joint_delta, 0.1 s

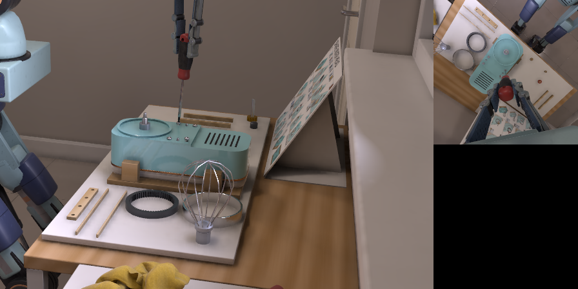R joints -5 15 -10 104 3 62 -59, 471 -30 1024, -1 0 -100, -79 61 1, 31. Torso joints 329. Base. Camera 685 -1514 1366, -8 93 -35, 99 11 6

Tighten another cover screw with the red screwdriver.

R489500483507506488617491
